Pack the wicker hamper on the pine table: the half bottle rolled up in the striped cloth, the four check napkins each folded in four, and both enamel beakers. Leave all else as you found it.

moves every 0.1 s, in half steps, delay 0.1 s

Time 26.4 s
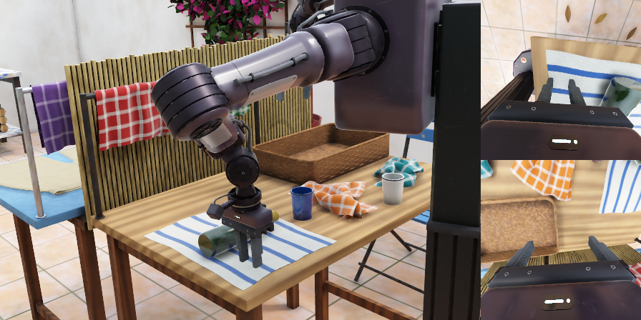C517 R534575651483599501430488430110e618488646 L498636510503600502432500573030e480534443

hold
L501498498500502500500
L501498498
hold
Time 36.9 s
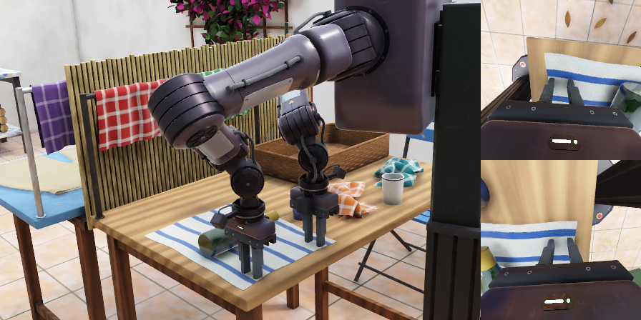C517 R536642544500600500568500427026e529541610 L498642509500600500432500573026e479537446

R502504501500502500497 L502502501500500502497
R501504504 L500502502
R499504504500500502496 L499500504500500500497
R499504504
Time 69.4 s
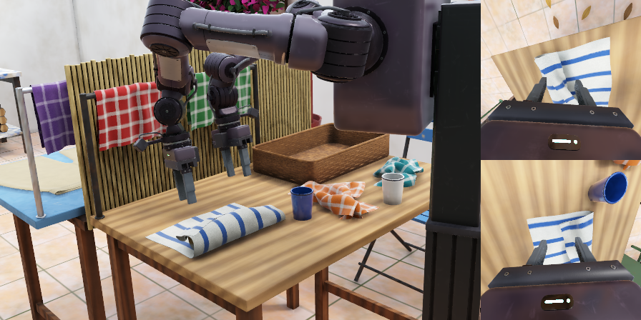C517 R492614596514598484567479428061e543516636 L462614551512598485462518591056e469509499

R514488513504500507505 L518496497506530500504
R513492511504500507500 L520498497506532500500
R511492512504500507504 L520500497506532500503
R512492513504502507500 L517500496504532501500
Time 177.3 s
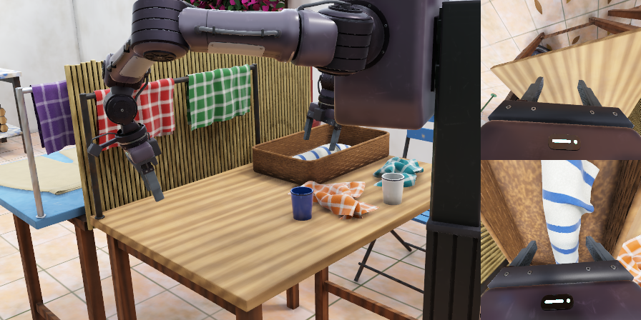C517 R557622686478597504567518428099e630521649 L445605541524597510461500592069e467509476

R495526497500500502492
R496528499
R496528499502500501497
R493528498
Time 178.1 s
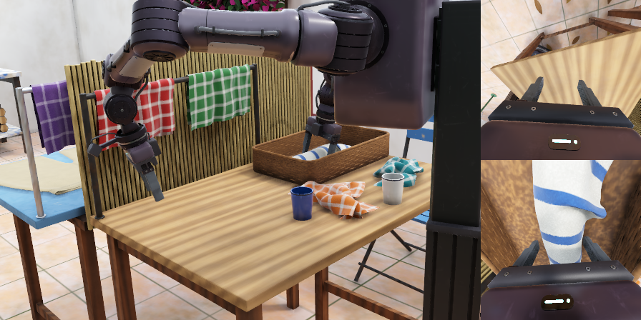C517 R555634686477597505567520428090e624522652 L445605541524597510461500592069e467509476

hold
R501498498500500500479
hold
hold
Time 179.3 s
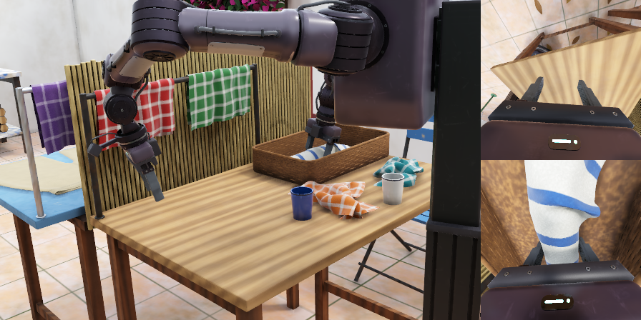C517 R554635686475597505566521428064e623522652 L445605541524597510461500592069e467509476

hold
hold
hold
R501498498500500500490
R501498498500500500490
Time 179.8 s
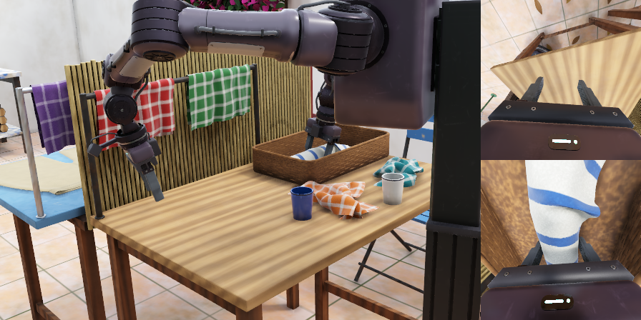C517 R554635687476597505567521428068e623522652 L445605541524597510461500592069e467509476

R501498498500500500490
hold
R501498498500500500490
R501498496500500500490
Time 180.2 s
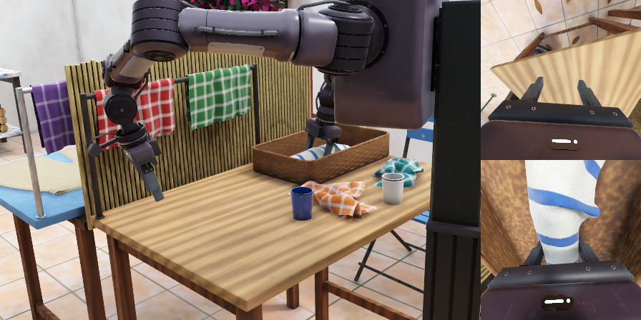C517 R554635687476597505566520428063e623522652 L445605541524597510461500592069e467509476

R501498496500500500490
R501498498500500500490
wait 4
R500492498
R498484499
R494472501
R493464504502500501500
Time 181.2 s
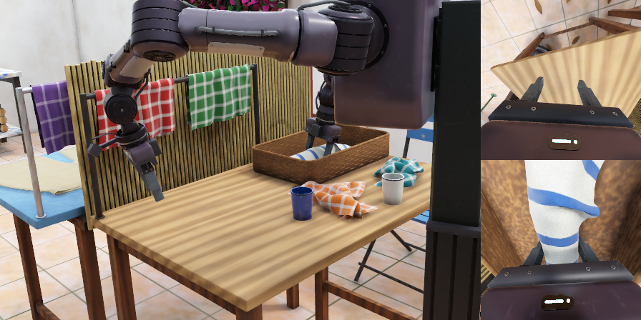C517 R554634687476597505567520428063e623522652 L445605542524597510461500592069e467509476

R491462506
R486470510
R484482517
R480490520500500498500
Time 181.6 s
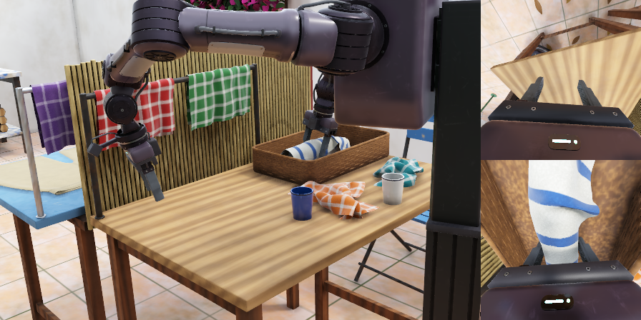C517 R552628689476597505566521428063e624521652 L445605541524597510461500592069e467509476

R477492522
R477494522
R478494520500500500500e460496512
R478492520
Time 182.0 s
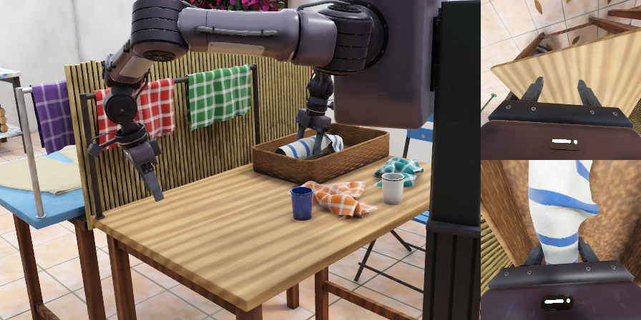C517 R547628694477597505567519428063e617521654 L445605542524597510461500592069e467509476

R477490522500500500500
R481494521
R479494522
R478494520500500500500
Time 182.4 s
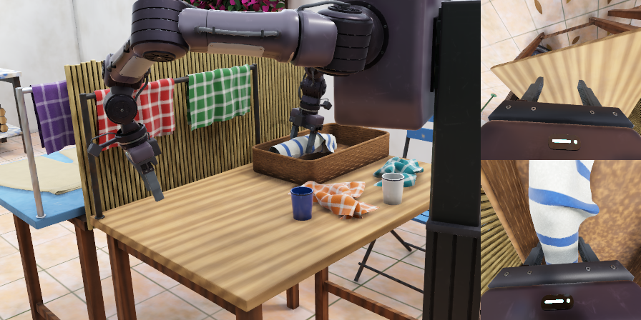C517 R542628700477597504567518428063e609521656 L445605541524597510461500592069e468509476

R483498515
R488504509
R495512503500502500500
R502520500
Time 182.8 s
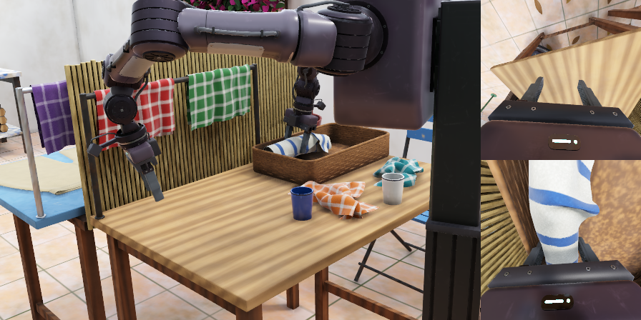C517 R538630704478597504567518428063e602522657 L445605542524597510461500592069e468509476

R503516497
R503508497
R501500496
hold
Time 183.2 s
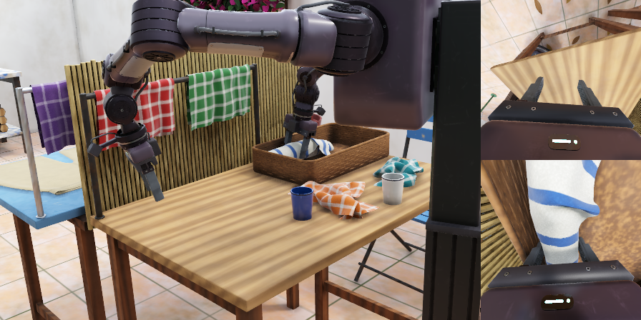C517 R538635704478597504566518427063e600524657 L445605542524597510461500592069e468509476

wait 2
R501496498
R501498496
hold
R501498498500498500506
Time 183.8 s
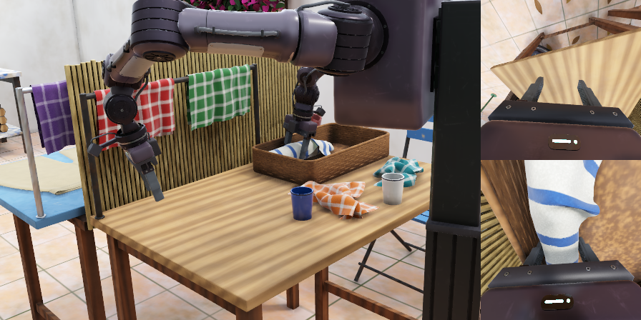C517 R538635704478597504566518427063e599525657 L445605541524597510461500592069e468509476

hold
R501502498500500498510
R501502498500500498504
R503500495502500500500
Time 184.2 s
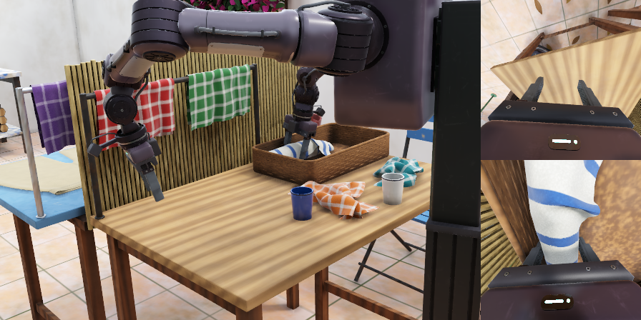C517 R538635704478598503567517428072e598525657 L445605541524597510461500592069e468509476

R503494495502500500490
R503496495
R505492497500500500507
R507486496500500500510
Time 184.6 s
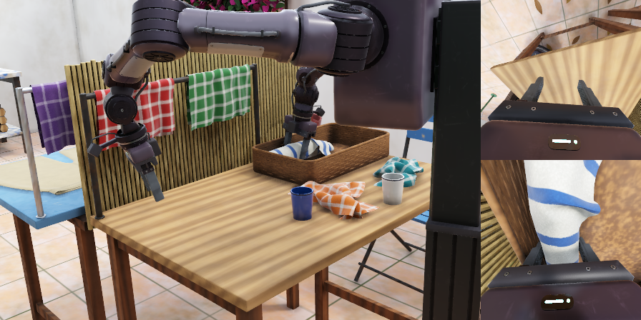C517 R538635704479598504567517428065e599525657 L445605541524597510461500592069e468509476

R507474496
R507466496500500500512
R509464496
R509464494
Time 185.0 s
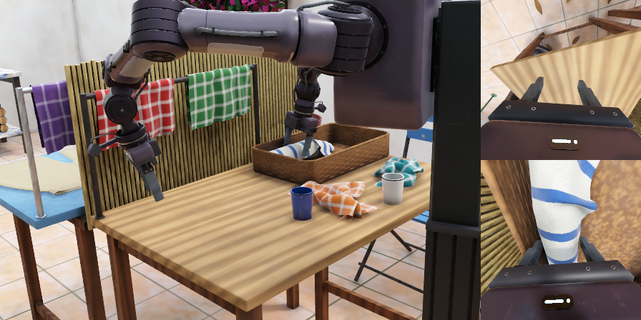C517 R539631704478598504567517428077e602523657 L445605541524597510461500592069e467509476

R508464498
R508464498
R507464496
R507464496
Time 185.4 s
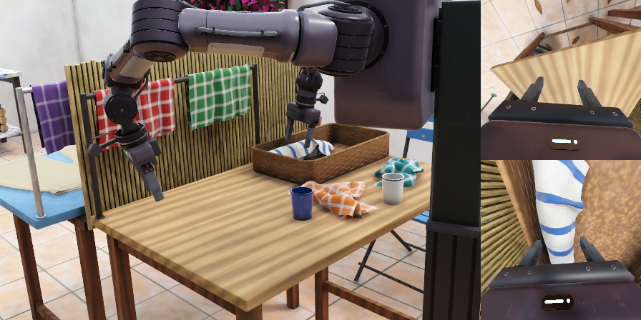C517 R541623704479598504567517428077e607520657 L445605541524597510461500592069e468509476

R510464498e506484500
R507466496
R505472497
R503482497
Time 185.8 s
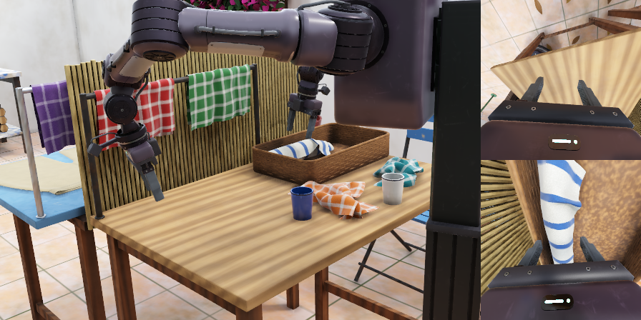C517 R542616703478598504567517428077e610518656 L445605541524597510461500592069e467509476

R501490498
hold
hold
R499496496 L500498494 B500500499
R492496494500498500500 L501498489500498500500 B500500497
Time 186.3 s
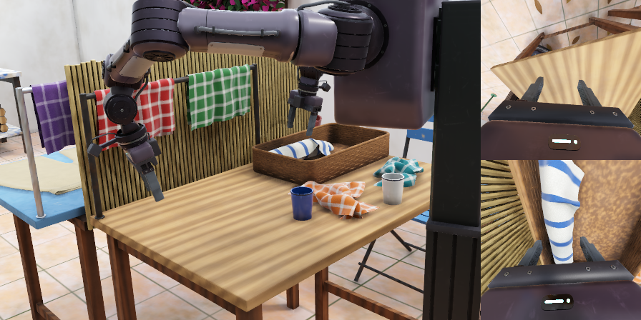C517 R543614703479598503567517428077e611517656 L445605541524597510461500592069e467509476

R482498492 L499498482500496500500 B500500493
R473498491500496500500 L498500476500496500500 B500500489
R466498488500494500500 L498500469500494500500 B500500486
R459498486500492502500 L499498465500494500500 B500500483
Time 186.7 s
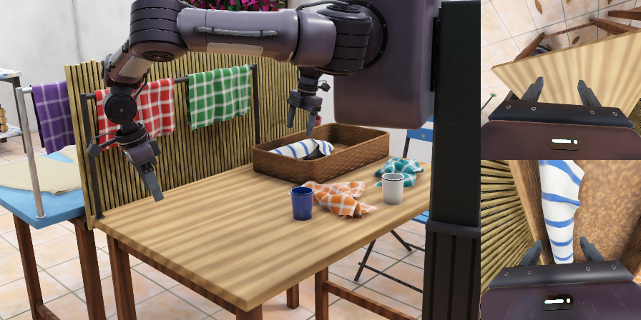C517 R542614703479598503567517428077e611517656 L445605541524597510461500592069e467509475

R455496485500492502500 L498498461500494500500 B500500481
R453496485500492500500 L497498457500492500500 B500500480
R450498484500492500500 L497498457500490500500 B500500480
R450498484502492500500 L497500457500492500500 B500500479
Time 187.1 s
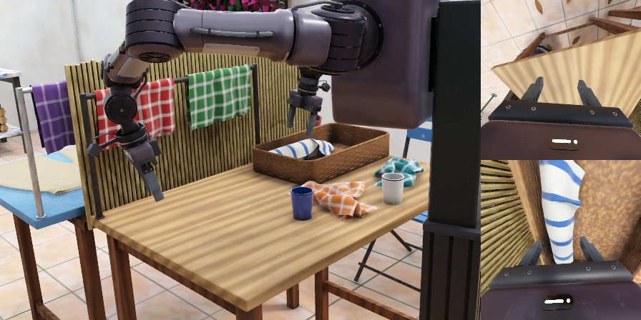C517 R542614703478598503567517428077e611517656 L445605541524597510461500592069e465509474

R450498484502492500500 L497500457500492500500 B500500479
R455498485500492500500 L498500461500492500500 B500500481
R459498486500494500500 L499500465500494500500 B500500483
R466496488500494500500 L498498469500494500500 B500500485
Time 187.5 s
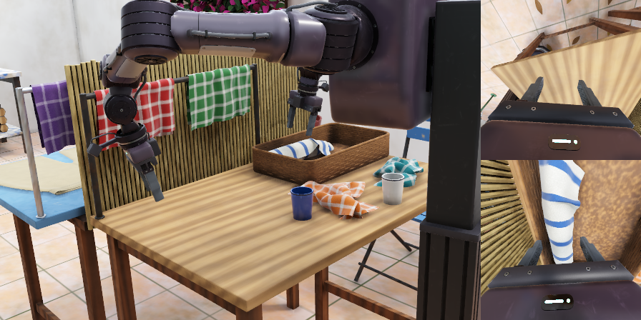C517 R542614703478598503567517428077e611517655 L445605541524597510460500592069e464510473

R473496491 L497498474 B500500488
R482498492500498502500 L499500482500498500500 B500500492
R491498496500498500500 L501500489500498500500 B500500495
R497498497500498500500
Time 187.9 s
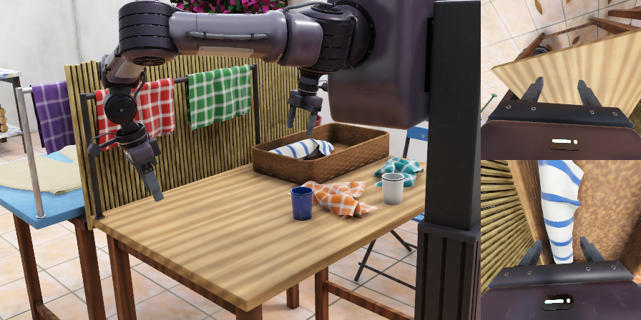C517 R543614703478598503566517427077e611517654 L445605541524597510461500592069e463510473

L501498498
hold
hold
R497486486502500501497 L497490505503496503500
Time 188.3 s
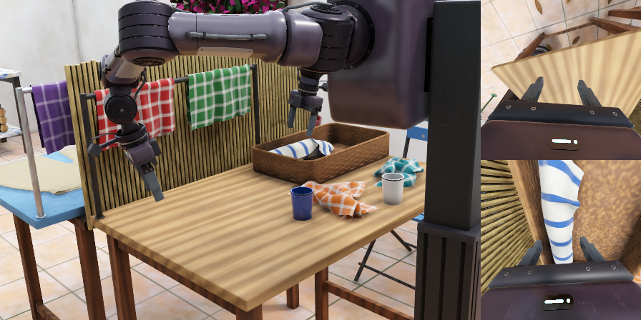C517 R543614703478598503567517428077e611517654 L445605541524597510461500592069e463510473

R491474471503500505495 L493478512504492509497
R484460455506500507500 L489464519508486516500
R481448443508500508500 L486454526510482522500
R478442438509498510500 L485450529512482522500
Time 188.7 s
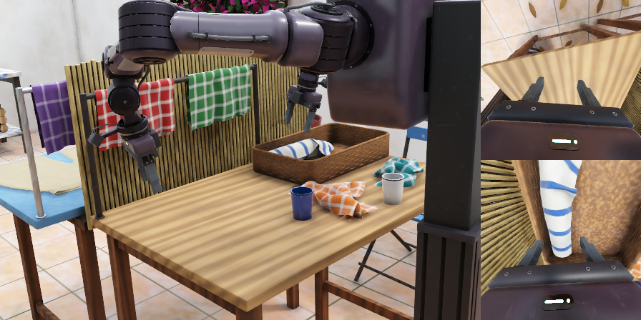C517 R540607696474596507566523429072e617516654 L443600545514598516454492588066e464509470

R475442436507498511494 L481450532512480522497
R475442436507500511500 L480450534512480524500
R473442437507500511497 L479448532512480524500
R471442437507498511500 L481448530510482522500
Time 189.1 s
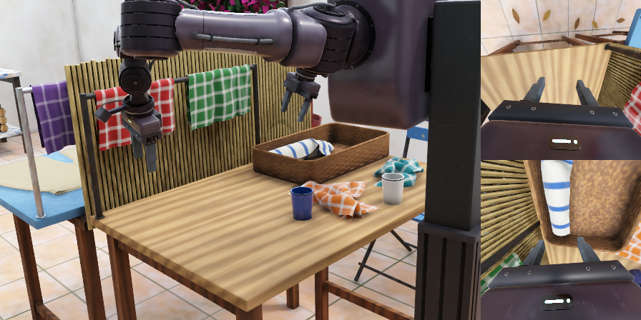C517 R534594682467593513564533431063e626514652 L438588553493597525444475579063e465508466

R471442437509498510497 L483448531509482520496
R466446441506500509500e490482501 L483450531511486518500e499480513
R459446445504500507500 L483452531508488516500
R450448449504498507500 L483454531507492511500
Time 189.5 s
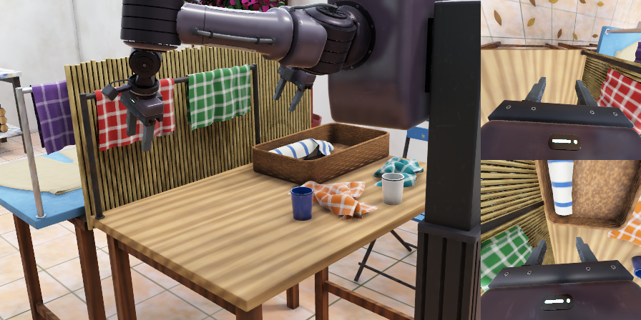C517 R526582669460590518562541433060e629512651 L434577560475592531439461569059e466505466

R442452451503498505500 L485456531506496507500
R437454454501498506500 L487456530503498505500
R435452455501498506496 L487456530503500505496
R435452457501498504500e433470503 L487458530503500503500
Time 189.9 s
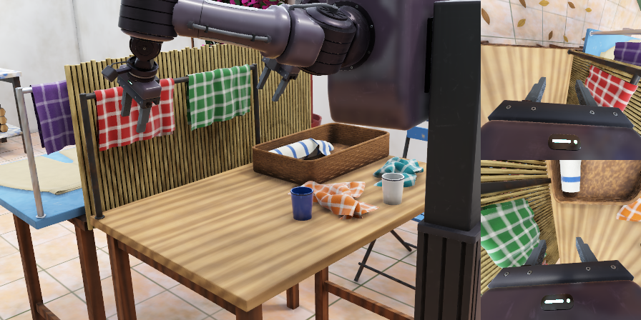C517 R513571659455587519561545435060e619507652 L430567567470589533439455566059e465501471

R435452455501498504495e429464498 L490458532503500503495
R435454455501498506500 L490458532503500503500
R435454457501498506500 L487458530503500503496
R433454457501498506500 L487458530505500503500
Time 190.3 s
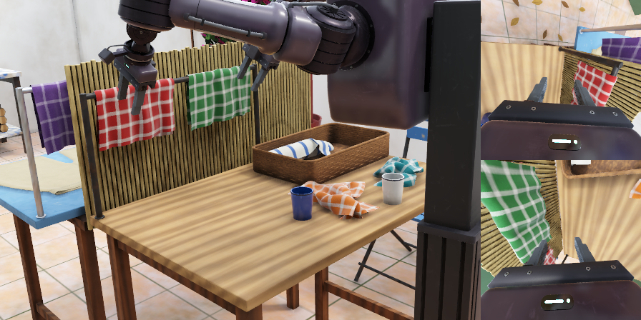C517 R498561649452586520560548436055e605500652 L427558575468588535440452565053e464497477

R433454457501498506497 L490458532505500503500
R433452457501498506500 L488458532503500503500
R434454461501500506500e433472474 L486458533503500503497
R433458466501500504500e434474469 L484462535503500503500
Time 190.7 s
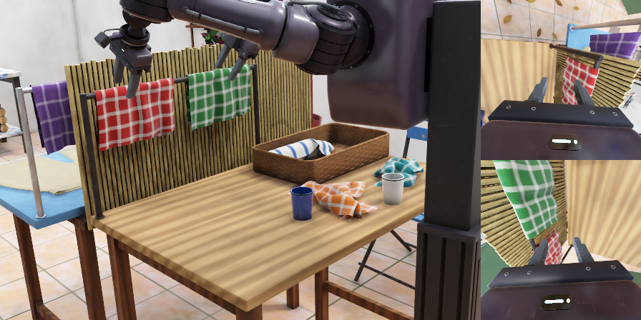C517 R482551640449584520559551437052e590495649 L424549582466586537441449563050e465494483

R431464472501498504500e434482468 L481466538503500503500
R426472486e433488466 L474476544
R423482499 L469484549
R422490510500500502500 L465492555
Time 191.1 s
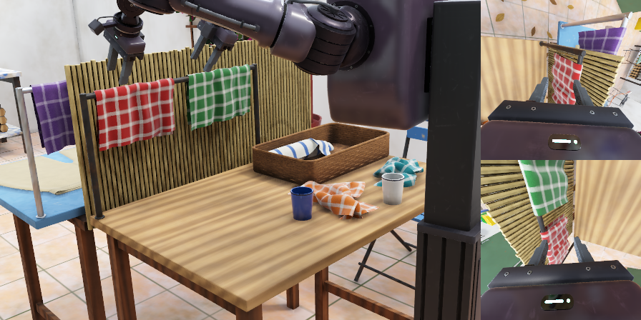C517 R465544635447583520558552438052e576490641 L418543591465585538442448563050e465490492

R426494517 L462494553
R442496517 L472496542
R462496512 L482496527
R485496504 L495496512
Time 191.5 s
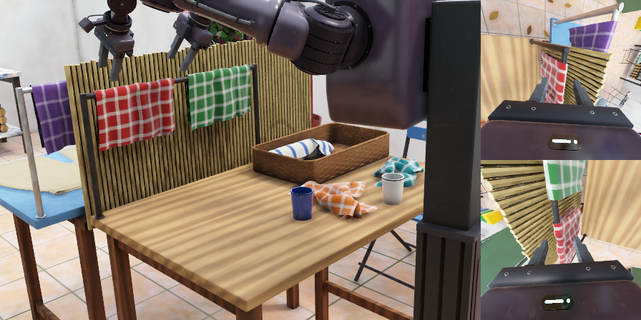C517 R450543639447582520558552438052e562490633 L410542602465585538442448563050e467490507

hold
R506496499500500502500
hold
hold
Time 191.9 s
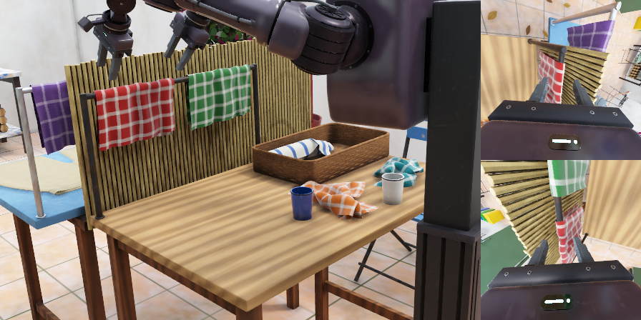C517 R448542639446582520558553438052e560490631 L410542603464585539442447563050e467490509

hold
R504500501 L504500499
R507502502 L506500499
R507500502
